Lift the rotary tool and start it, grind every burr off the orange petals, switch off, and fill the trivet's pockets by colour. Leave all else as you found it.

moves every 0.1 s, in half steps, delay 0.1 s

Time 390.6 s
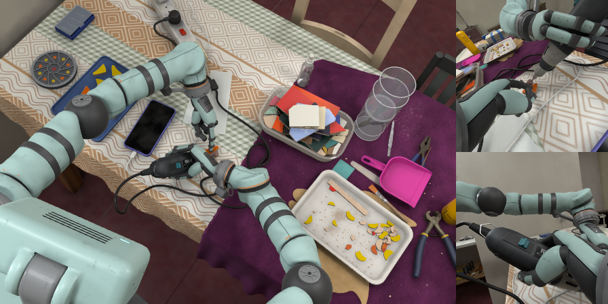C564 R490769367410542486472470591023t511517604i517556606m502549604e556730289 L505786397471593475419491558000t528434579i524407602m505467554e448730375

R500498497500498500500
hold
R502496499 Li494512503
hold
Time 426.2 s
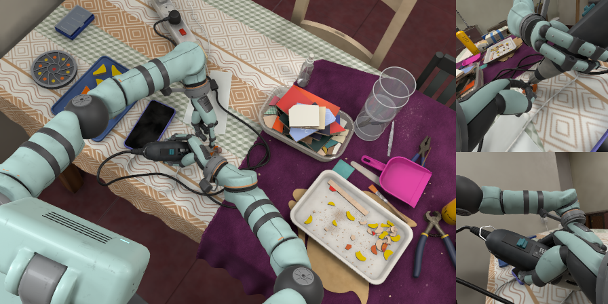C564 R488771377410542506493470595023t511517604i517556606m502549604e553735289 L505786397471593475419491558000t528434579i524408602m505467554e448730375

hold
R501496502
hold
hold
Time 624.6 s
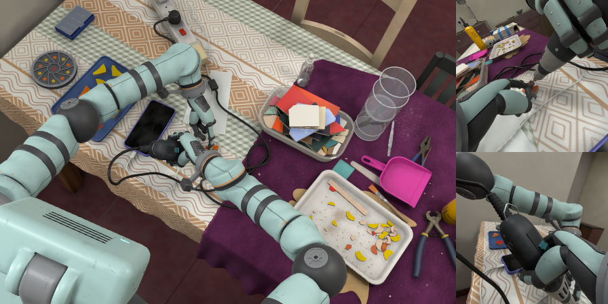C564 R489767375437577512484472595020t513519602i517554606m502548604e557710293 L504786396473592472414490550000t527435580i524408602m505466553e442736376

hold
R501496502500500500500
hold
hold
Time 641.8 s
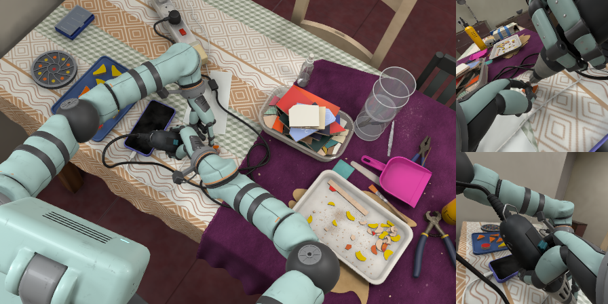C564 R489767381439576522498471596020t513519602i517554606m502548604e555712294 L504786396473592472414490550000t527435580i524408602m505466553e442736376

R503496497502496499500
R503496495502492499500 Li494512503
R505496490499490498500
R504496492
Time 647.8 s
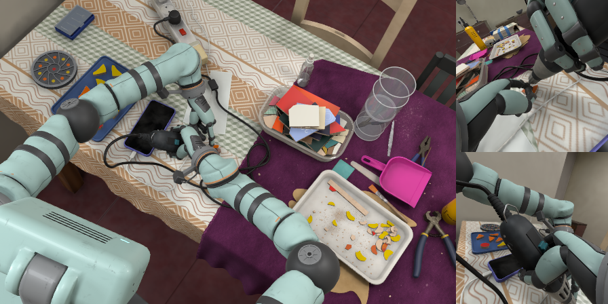C564 R490768381439576522498471596020t513519602i517554606m502548604e555712294 L504786396473592472414490550000t527435580i524408602m505466553e442736376

hold
hold
hold
hold
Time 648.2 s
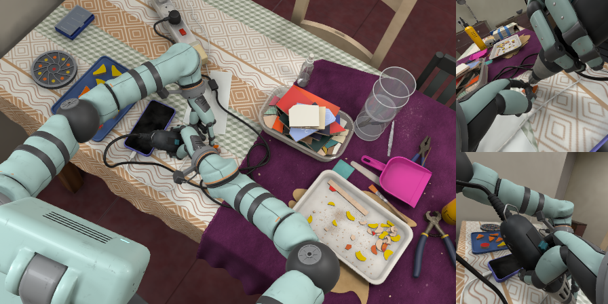C564 R490768381439576522498471596020t513519602i517554606m502548604e555712294 L504786396473592472414490550000t527435580i524408602m505466553e442736376

hold
hold
hold
R501496502500502500500
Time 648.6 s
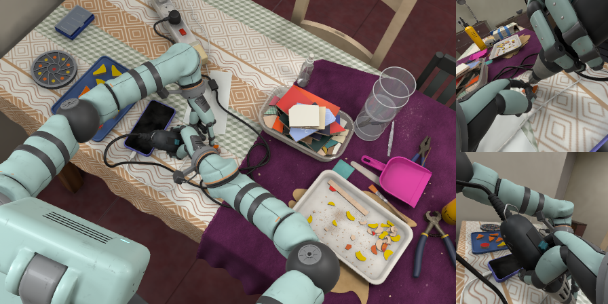C564 R490768381439576522498471596020t513519602i517554606m502548604e555712294 L504786396473592472414490550000t527435580i524408602m505466553e442736376

hold
R501496502
R501496502500502500500
hold
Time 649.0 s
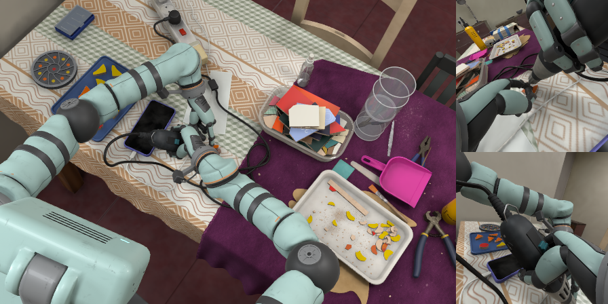C564 R490768381440576523499471596020t513519602i517554606m502548604e555712294 L504786396473592472414490550000t527435580i524408602m505466553e442736376

R500498500 Li493512502
hold
R501496502500502500500
hold
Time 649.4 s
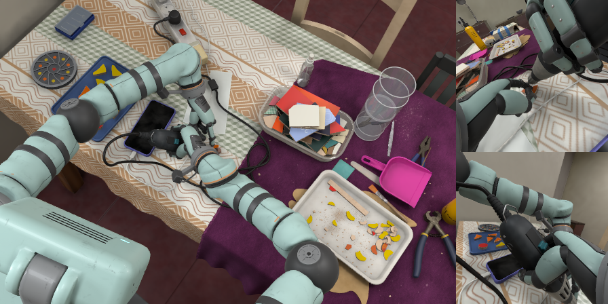C564 R490768382440576523501471596020t513519602i517554606m502548604e555712295 L504786396473592472414490550000t527435580i524408601m505466553e442736376

R500496500 Li493511503
hold
R501496502
Li493511504
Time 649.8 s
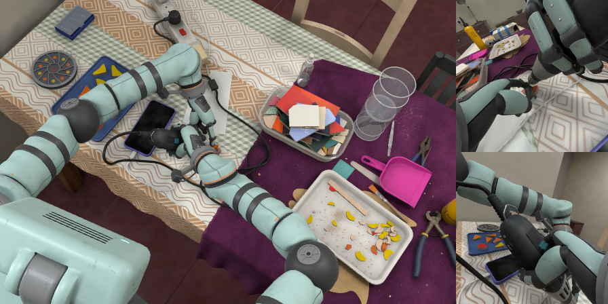C564 R490768382440576524501471596020t513519602i517554606m502548604e555712295 L504786396473592472414490550000t527435580i524408601m505466553e442736376

R500496500500502500500
hold
R501496502 Li493513504
hold
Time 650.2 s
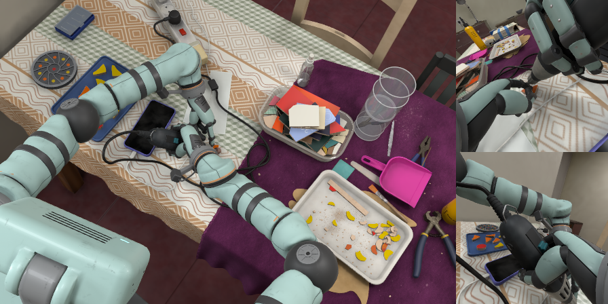C564 R489768382440576525502471596020t513519602i517554606m502548604e555713295 L504786396473592472414490550000t527435580i524407602m505466553e442736376

hold
hold
R503496500500502500500
hold
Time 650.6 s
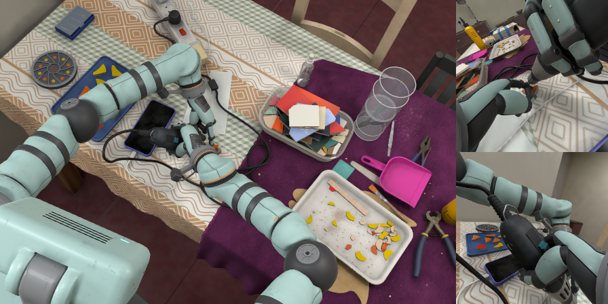C564 R490768382440576525502471596020t513519602i517554606m502548604e555713295 L504786396473592472414490550000t527435580i524408602m505466553e442736376

hold
R500496500
hold
hold
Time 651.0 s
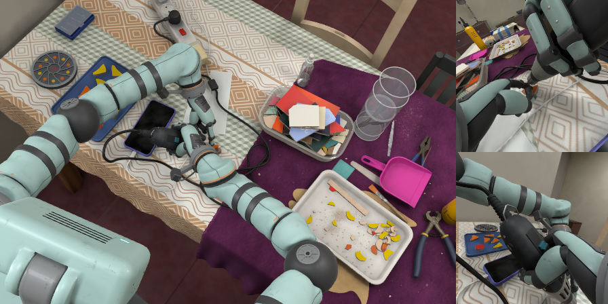C564 R490768383440576525503471596020t513519602i517554606m502548604e554713295 L504786396473592472414490550000t527435580i524408602m505466553e442736376

hold
hold
hold
R501496502 Li493512503
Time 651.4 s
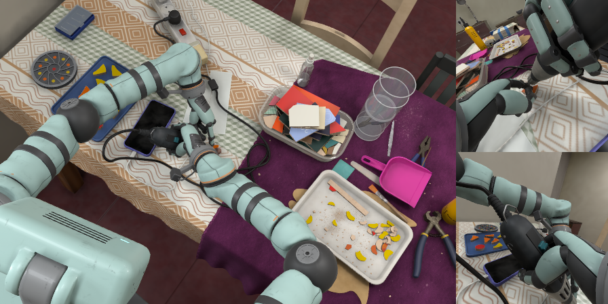C564 R490768383440576525503471596020t513519602i517554606m502548604e554713295 L504786396473592472414490550000t527435580i524408602m505466553e442736376

hold
hold
hold
hold
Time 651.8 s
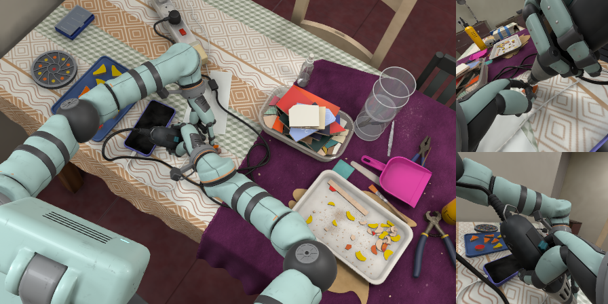C564 R490768383440576525503471596020t513519602i517554606m502548604e554713295 L504786396473592472414490550000t527435580i524408602m505466553e442736376

hold
hold
R503498500
Li493512502
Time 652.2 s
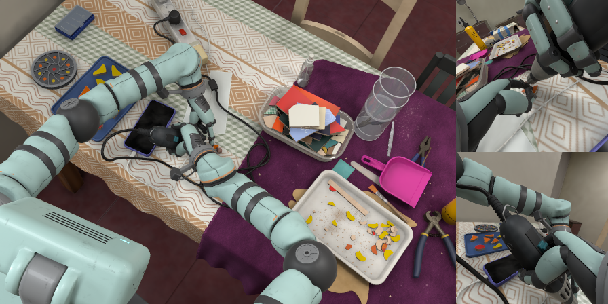C564 R490768383440576525504471596020t513519602i517554606m502548604e554713295 L504786396473592472414490550000t527435580i524408602m505466553e442736376

R502496499
hold
Li493514503
hold
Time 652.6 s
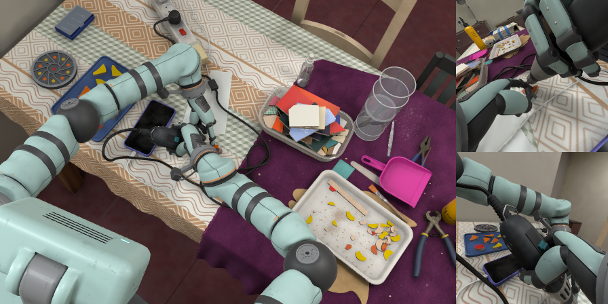C564 R490768383440576525504471596020t513519602i517554606m502548604e554713295 L504786396473592472414490550000t527435580i524408601m505466553e442736376

hold
hold
hold
hold
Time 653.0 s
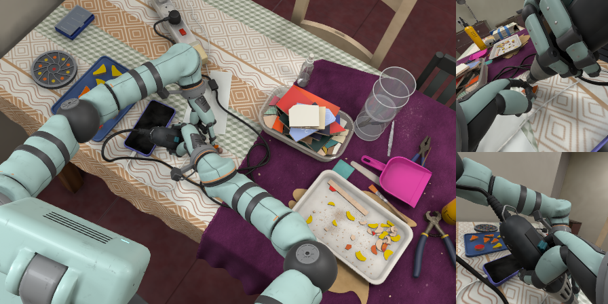C564 R490768383440576525504471596020t513519602i517554606m502548604e554713295 L504786396473592472414490550000t527435580i524408601m505466553e442736376

Li493513504
hold
hold
hold
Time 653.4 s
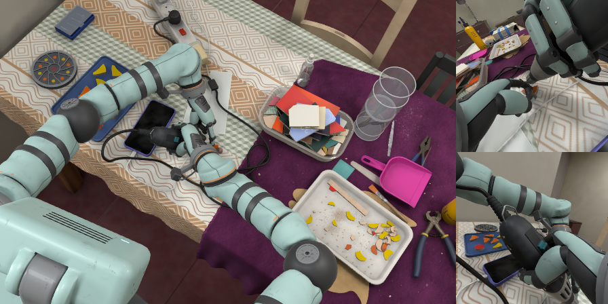C564 R490768383440576525504471596020t513519602i517554606m502548604e554713295 L504786396473592472414490550000t527435580i524408602m505466553e442736376

R505496496499494498500 Li493512504
R506494492499490498500
R505494493500492500500
hold
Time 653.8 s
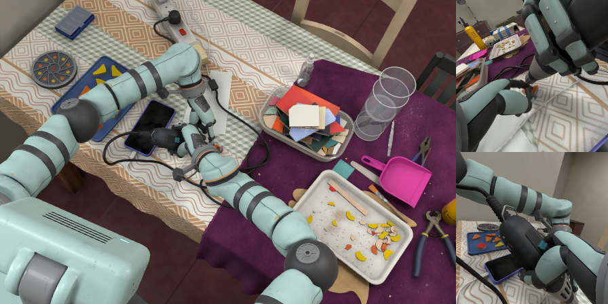C564 R490768382440577522499471596020t513519602i517554606m502548604e555712295 L504786396473592472414490550000t527435580i524408602m505466553e442736376

R503496497500498500500 Li494511503
hold
R502496499500498500500
R502496499
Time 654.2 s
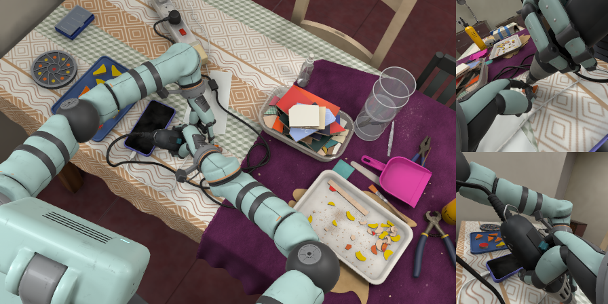C564 R491768381439576522498471596020t513519602i517554606m502548604e555712294 L504786396473592472414490550000t527435580i524408602m505466553e442736376

R502496499500498500500
R503496497
R503496497502496499500
R502496496500494500500
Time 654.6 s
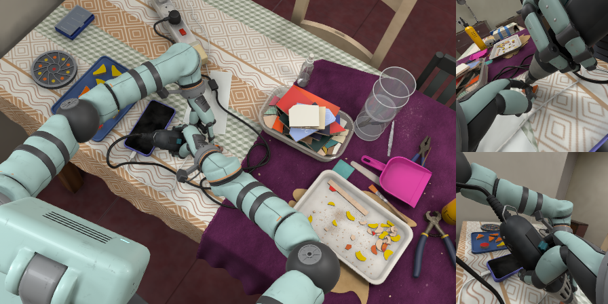C564 R491768381439576521497471596020t513519602i517554606m502548604e555712294 L504786396473592472414490550000t527435580i524408602m505466553e442736376

R502496496 Li493510503
R503496497500496500500
R503496497 Li493510502
R505496496500496500500 Li494511502
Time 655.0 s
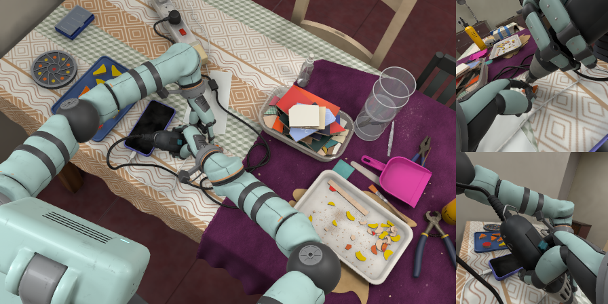C564 R491768381438576519494471596020t513519602i517554606m502548604e556712294 L504786396473592472414490550000t527435580i524407602m505466553e442736376

R503496495500494500500 Li493510502
R505496493500494500500 Li493511503
R505496493499494498500 Li493512503
R503496495499494498500
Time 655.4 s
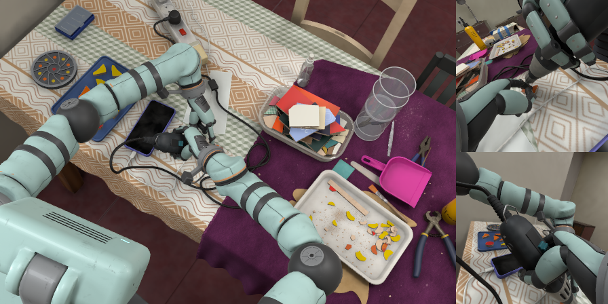C564 R492768379437576517490471595020t513519602i517554606m502548604e556711294 L504786396473592472414490550000t527435580i524407601m505466553e442736376

R502496496502494499500
R502496496500494500500 Li493513503
R503496495500494500500 Li494512504
R503496495500494500500
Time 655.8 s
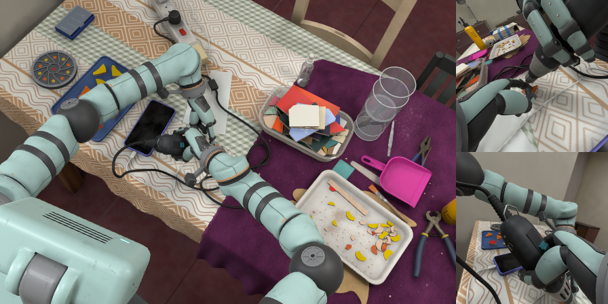C564 R492767379437577514486471595020t513519602i517554606m502548604e556711293 L504786396473592472414490550000t527435580i524408601m505466553e442736376

R503496495500494500500
R503496495500494500500
R505496496500496500500
R503496495500496500500
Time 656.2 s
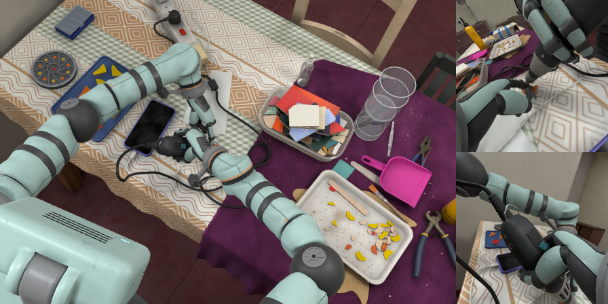C564 R493767377437576512482471594020t513519602i517554606m502548604e557711293 L504786396473592472414490550000t527435580i524408602m505466553e442736376

R503496495500494500500 Li493512503
R502496496500494500500
R503496497500494500500
R505496496500494500500
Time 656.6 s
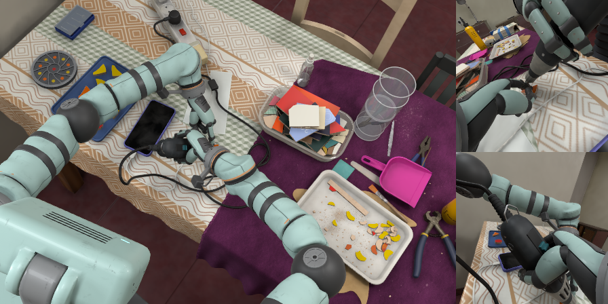C564 R493767376436576509479471593020t513519602i517554606m502548604e557711293 L504786396473592472414490550000t527435580i524408602m505466553e442736376

R505496496499494498500
R503496495499494498500
R503496495500494500500
R505496496500494500500
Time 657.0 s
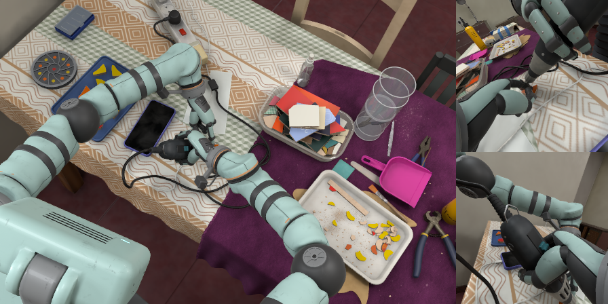C564 R494767375436577506475472592019t513519602i517554606m502548604e557710293 L504786396473592472414490550000t527435580i524408602m505466553e442736376

R505496493500492500500
R506496492500490500500
R508496494500492500500
R505496496500494500500
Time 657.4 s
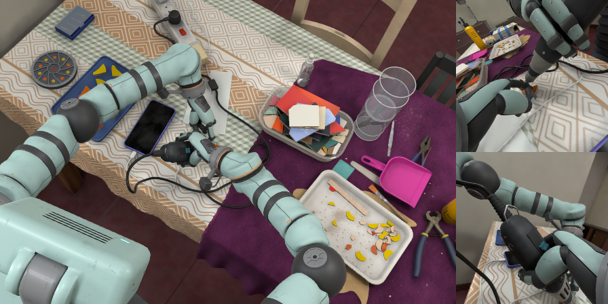C564 R494767374435576503470471591019t513519602i517554606m502548604e557711293 L504786396473592472414490550000t527435580i524408602m505466553e442736376

R503496495500494500500
R503496495500494500500
R505496496500494500500
R505496496500494500500
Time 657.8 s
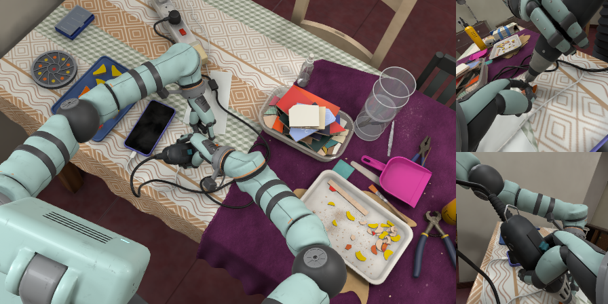C564 R495767373435576499465471589019t513519602i517554606m502548604e557711293 L504786396473592472414490550000t527435580i524408602m505466553e442736376

R505496496502494499500
R505496496499494498500
R505496496499494498500
R503496495500494500500
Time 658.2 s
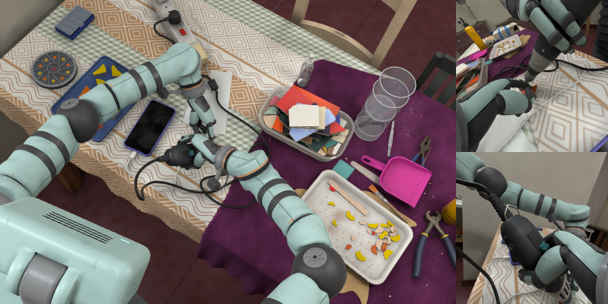C564 R496767372436576497461471588019t513519602i517554606m502548604e557710293 L504786396473592472414490550000t527435580i524408602m505466553e442736376

R503496495500494500500
R505496496500494500500
R505496496500494500500
R505498496500496500500
